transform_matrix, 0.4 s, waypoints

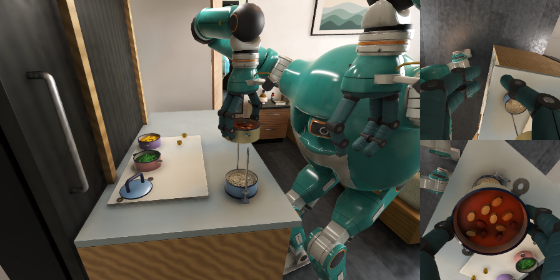R 416 -13 889, 1 0 -100, 95 30 1, 83, tips 0 -51 146, 12 50 147, -12 50 147. L 337 218 916, 0 1 -100, 98 -20 0, 27, tips 0 23 146, 12 -21 147, -12 -21 147. Base. Camera 694 406 1077, -37 -83 -41, -91 42 -2
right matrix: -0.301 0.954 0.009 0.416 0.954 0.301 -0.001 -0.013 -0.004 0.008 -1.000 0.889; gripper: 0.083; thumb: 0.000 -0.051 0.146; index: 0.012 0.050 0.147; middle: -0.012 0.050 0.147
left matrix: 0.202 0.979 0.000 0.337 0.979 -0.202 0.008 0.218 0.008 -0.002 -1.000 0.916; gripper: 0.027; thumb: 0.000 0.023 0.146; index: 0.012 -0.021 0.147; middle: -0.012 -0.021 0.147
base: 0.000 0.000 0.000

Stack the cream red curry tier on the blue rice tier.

right matrix: -0.308 0.951 0.008 0.412 0.951 0.308 0.000 -0.013 -0.002 0.007 -1.000 0.813; gripper: 0.069; thumb: 0.000 -0.015 0.140; index: 0.012 0.023 0.145; middle: -0.012 0.017 0.143
left matrix: 0.202 0.979 0.000 0.337 0.979 -0.202 0.008 0.218 0.008 -0.001 -1.000 0.916; gripper: 0.028; thumb: 0.000 0.023 0.145
